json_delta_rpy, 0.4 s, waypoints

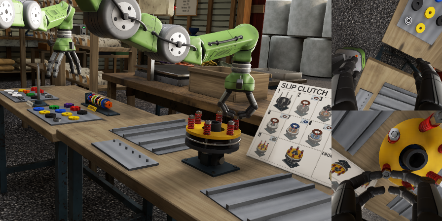R 620 -382 978, 0 0 -100, -38 93 0, 14, tips 18 -15 130, 18 15 130, -18 10 129, -18 -11 129. L 622 416 1036, 1 0 -100, 100 9 1, 126, tips 19 74 147, 18 -74 147, -18 -74 146, -18 74 147. Base. Camera -482 -799 1250, 83 52 -22, 54 -84 6

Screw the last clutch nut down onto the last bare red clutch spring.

{"right": {"position": {"x": -0.9, "y": -15.4, "z": -0.3}, "rotation": {"roll": -0.1, "pitch": 0.0, "yaw": -53.9}, "grip": 0.09, "thumb": {"thumb_x": -0.1, "thumb_y": 1.1, "thumb_z": 0.0}, "index": {"index_x": 0.0, "index_y": -1.0, "index_z": 0.0}, "middle": {"middle_x": 0.0, "middle_y": 1.2, "middle_z": 0.5}, "ring": {"ring_x": 0.0, "ring_y": -2.0, "ring_z": 1.0}}, "left": {"position": {"x": 0.4, "y": -0.2, "z": -0.1}, "thumb": {"thumb_x": -0.2, "thumb_y": -0.7, "thumb_z": 0.8}, "index": {"index_x": 0.0, "index_y": 0.7, "index_z": 0.1}, "middle": {"middle_x": 0.0, "middle_y": -0.1, "middle_z": -0.1}, "ring": {"ring_x": 0.0, "ring_y": 0.6, "ring_z": -0.5}}, "base": {"forward": -0.2, "left": 0.0, "turn_left": 0.0}}
